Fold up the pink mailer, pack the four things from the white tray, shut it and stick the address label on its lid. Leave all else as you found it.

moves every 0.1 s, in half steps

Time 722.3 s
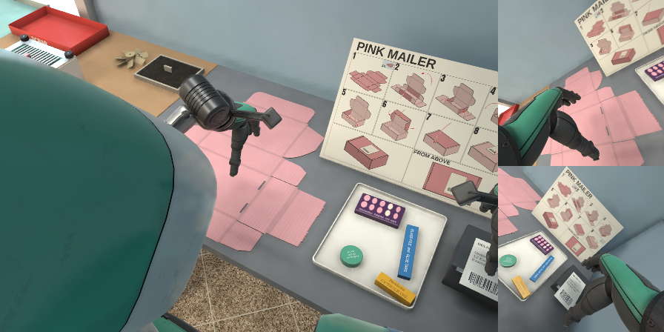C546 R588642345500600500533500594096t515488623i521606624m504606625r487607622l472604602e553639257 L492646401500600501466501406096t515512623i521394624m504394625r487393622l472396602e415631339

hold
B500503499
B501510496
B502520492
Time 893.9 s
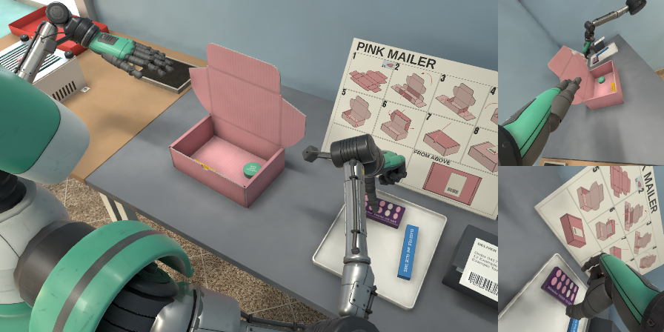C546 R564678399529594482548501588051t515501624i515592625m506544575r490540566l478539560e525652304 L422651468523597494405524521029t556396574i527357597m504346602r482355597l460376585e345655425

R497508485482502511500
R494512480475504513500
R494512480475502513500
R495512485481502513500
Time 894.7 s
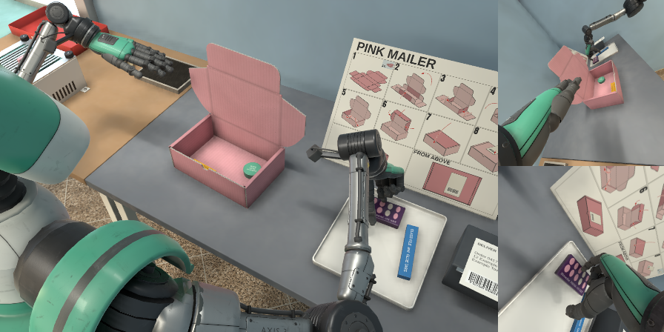C546 R562685394518591463549525584051t515501624i515591625m506544575r490540566l478539560e525652310 L422651468523597494405524521029t556396574i527357597m504346602r482355597l460376585e345655425

R500516500
R500518498
R501518496i501502501
Ri502503501
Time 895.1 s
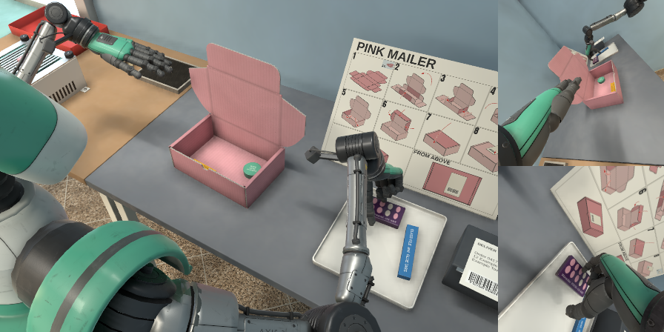C546 R562685394519592464549523584050t515501624i513590625m506544575r490540566l478539560e525653310 L422651468524597495405524521029t556396574i527357597m504346602r482355597l460376585e345655425

Ri503503501
Ri503504500
R503516496i504504500
hold
R500514492i504505500
R495516485
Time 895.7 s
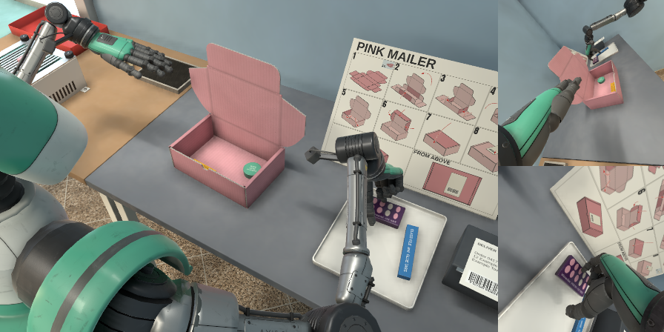C546 R562685394519592465549522584051t515501624i514591626m506544575r490540566l478539560e525653309 L422651468524597494405524521029t556396574i527357597m504346602r482355597l460376585e345655425

R490516478
R487516475i504502500
R488516475i505498500
R490514478i505494501
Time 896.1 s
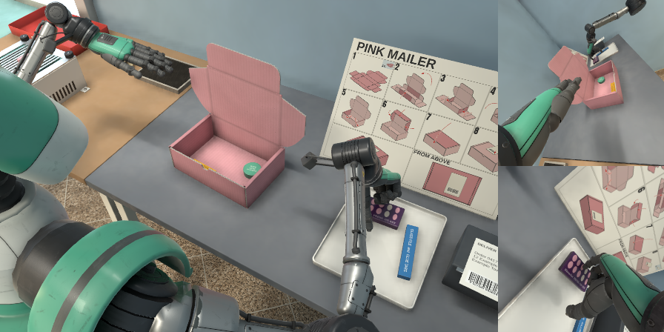C546 R560685390520592465549522584055t515501624i514600624m506544575r490540566l478539560e525652305 L422651468524597494405524521029t556396574i527357597m504346602r482355597l460376585e345655425

R493514484i505492502
Ri504491502
R501506496495500503500i504491502
R502488500498500502500
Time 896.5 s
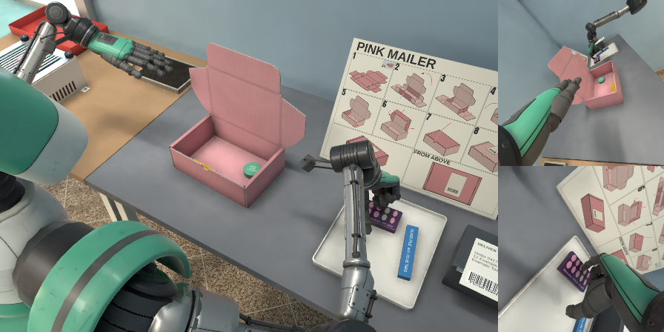C546 R559685388519592465549522584052t515501624i516594625m506544575r490540566l478539560e526652303 L422651468524597494405524521029t556396574i527357597m504346602r482355597l460376585e345655425

R507478507507500497500i502494501
R511476518516500491500i499499500
R512486523523500488500i497502500
R513490525525500487500i497504499
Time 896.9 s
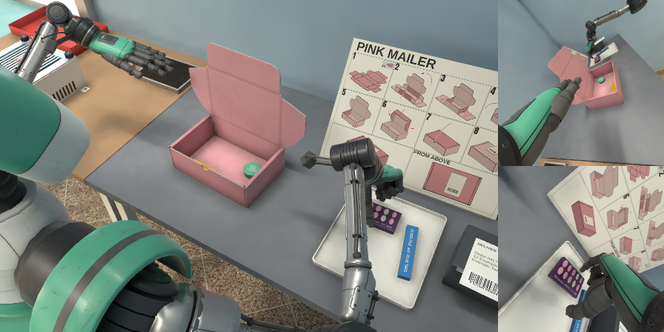C546 R561681392524593474550511586050t515501624i517589626m506544575r490540566l478539560e526652302 L422651468523597494405524521029t556396574i527357597m504346602r482355597l460376585e345655425

R511494518518500489500e499496484
R506498509509500494500
hold
hold
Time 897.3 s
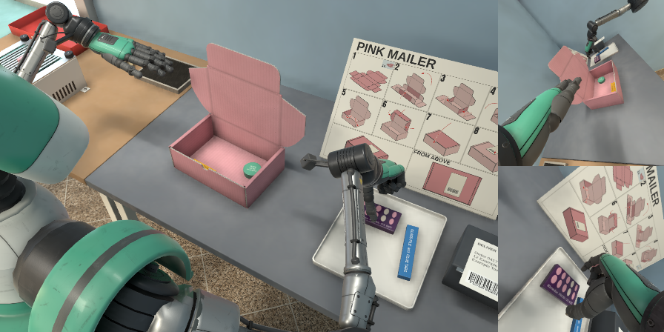C546 R563680395529594482551501586052t515501624i515592625m506544575r490540566l478539560e525651300 L422651468523597494405524521029t556396574i527357597m504346602r482355597l460376585e345655425

hold
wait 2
R500498498
hold
R500500498
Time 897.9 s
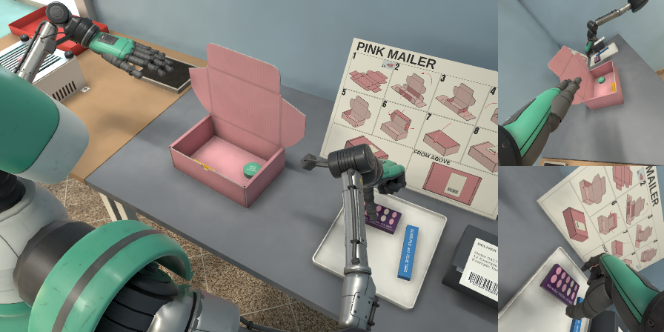C546 R563680395529594482551501586052t515501624i515592625m506544575r490540566l478539560e525651300 L422651468523597494405524521029t556396574i527357597m504346602r482355597l460376585e345655425

hold
hold
R498520502
R494540501
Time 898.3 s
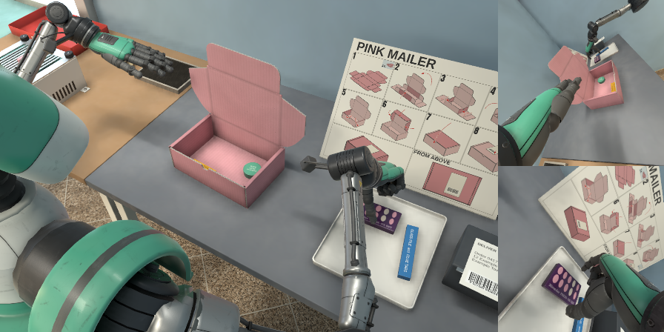C546 R563683395529594482550501586052t515501624i515593625m506544575r490540566l478539560e525652299 L422651468523597494405524521029t556396574i527357597m504346602r482355597l460376585e345655425

R494542501
R498532502
R500524500
R500522500
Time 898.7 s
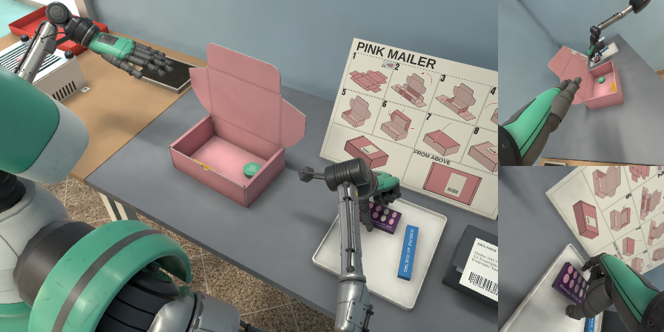C546 R562690395529594482551501586052t515501624i515593625m506544575r490540566l478539560e524654299 L422651468523597494405524521029t556396574i527357597m504346602r482355597l460376585e345655425

hold
R498504500
hold
hold
Rt500503500i500495501
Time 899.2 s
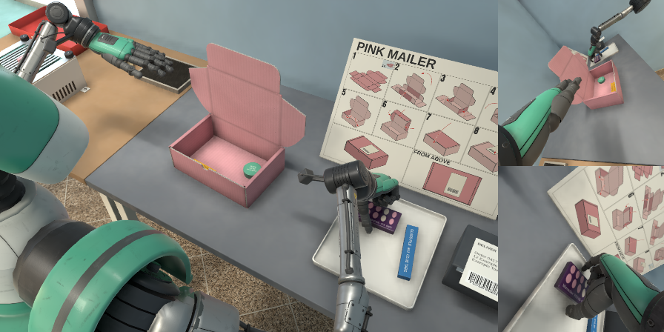C546 R562691395529594482551501586052t515501624i515593625m506544575r490540566l478539560e524654299 L422651468523597494405524521029t556396574i527357597m504346602r482355597l460376585e345655425

Rt500505500i500493500
Rt500505500
Rt500505500i500495500
Rt500505500i500494500
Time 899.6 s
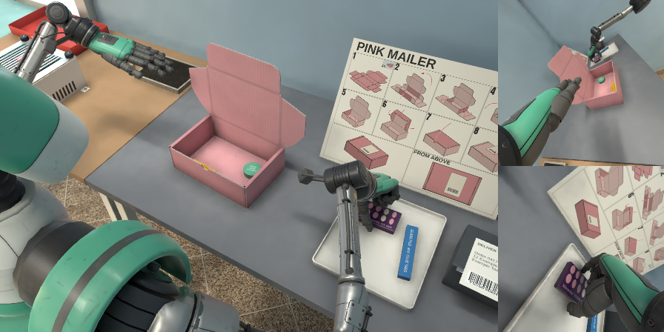C546 R562691395529594482551501586043t515507624i515587625m506544575r490540566l478539560e524654299 L422651468523597494405524521029t556396574i527357597m504346602r482355597l460376585e345655425

Rt500505500i501494500
Rt500504500i501494500
Rt500504500i501494500
Rt500504500
Rt500499500i500499500
Rt500506500i500493500m500500498r500500499l500500499
Rt501513499i501486499m500500497r500500497l501500497
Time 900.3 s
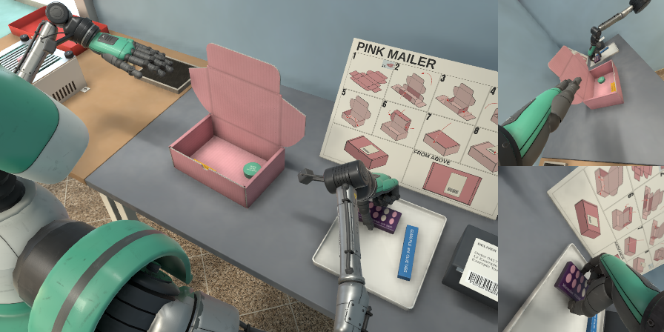C546 R562691395529594482551501586037t515511624i515582625m506544574r490540566l478539560e524654299 L422651468523597494405524521029t556396574i527357597m504346602r482355597l460376585e345655425

Rt501518498i502482498
Rm500500497r500500497
Rt501518498i502481498m500500497r500500497l501500497
Rm500500497
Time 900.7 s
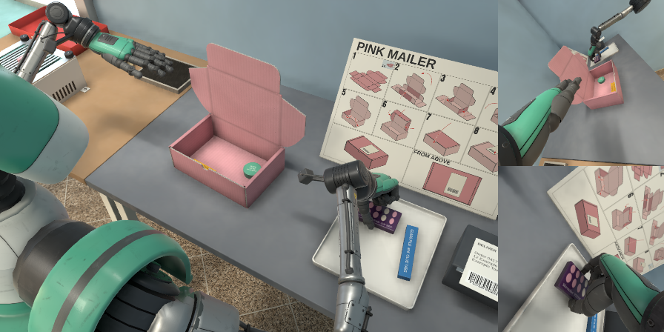C546 R562691395529594482551501586034t515513624i515580625m506544570r490540562l479539556e524654299 L422651468523597494405524521029t556396574i527357597m504346602r482355597l460376585e345655425

Rm500500497r500500497
Ri502481497m500500497r500500497l500500498
hold
R500496498m500500497r500501498l500500498
R502488498
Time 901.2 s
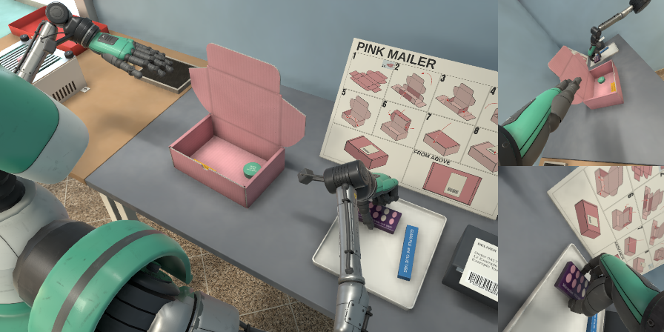C546 R562691395529594482551501586034t515513625i514580625m506544566r491540558l479539553e524654299 L422651468523597494405524521029t556396574i527357597m504346602r482355597l460376585e345655425

R502472500m500500497r499501498l500501498
R500458502
R500442502
R502436500m500501499r500502499l500501499
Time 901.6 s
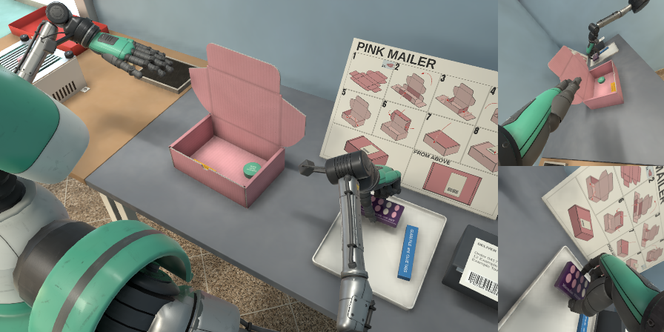C546 R562685395529594482550501586034t515512625i515580625m506544564r490541557l479540552e525652300 L422651468523597494405524521029t556396574i527357597m504346602r482355597l460376585e345655425

R500456500
hold
R500498500
hold
R493494503500496500500
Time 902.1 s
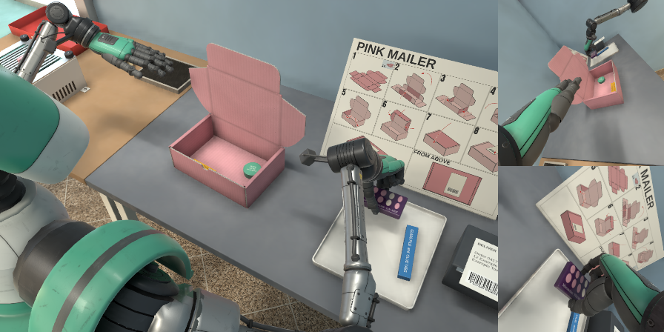C546 R562677395529594482550501586035t515512625i515580625m506545563r490542556l478541551e526651300 L422651468523597494405524521029t556396574i527357597m504346602r482355597l460376585e345655425

R466466516500484500500
R433438528500472500500
R404438522500462500500
R387458506500456502500
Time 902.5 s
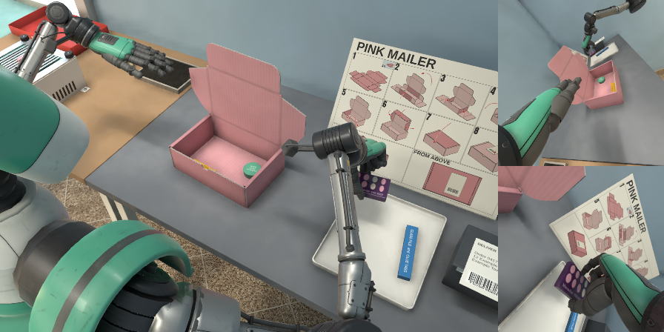C546 R550668399532594488534501594035t515512625i515580625m506545563r490542556l478541551e526650302 L422651468523597494405524521029t556396574i527357597m504346602r482355597l460376585e345655425

R381474493500454502500
R379482493502454502500
R384490512502452502500
R387496535500452502500
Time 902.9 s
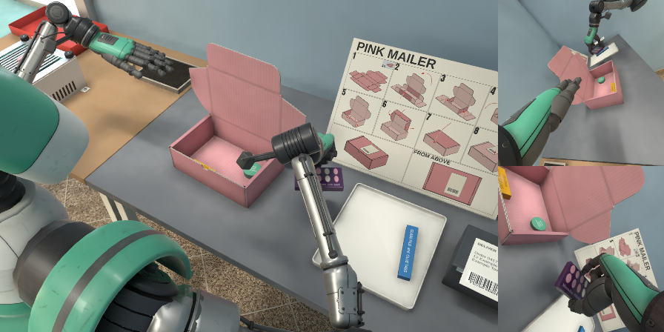C546 R526664400534594499501500600035t515512625i515580625m506545563r490542556l478541551e526650300 L422651468523597494405524521029t556396574i527357597m504346602r482355597l460376585e345655425

R393500557500452502500
R399502568500454502500
R403504571500454502500
R403504571502454502500
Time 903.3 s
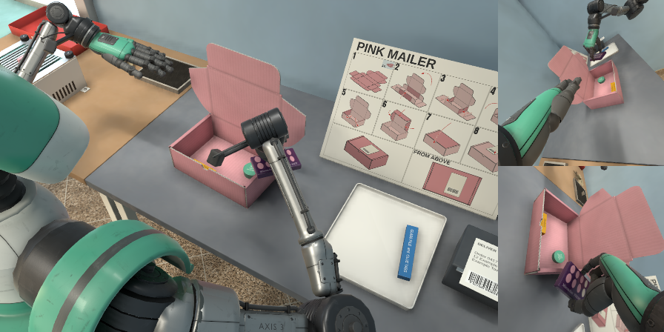C546 R504664414532594510468501595035t515512625i515580625m506545563r490542556l478541551e523655316 L422651468523597494405524521029t556396574i527357597m504346602r482355597l460376585e345655425

R403504571502454502500
R405504571502454500500
R404504573502454500500
R406506573502454500500
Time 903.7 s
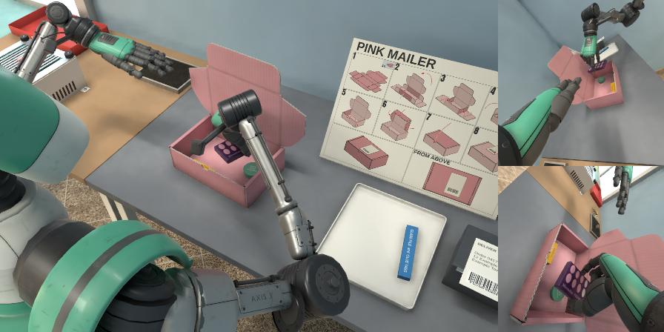C546 R484665429527594520438501579035t515512625i515580625m506545563r490542556l478541551e516657333 L422651468523597495405524521029t556396574i527357597m504346602r482355597l460376585e345655425

R416518573502458502500
R431536572502464502500
R466566559502478500500
R498586542502492500500t500518497r500501500l500501500
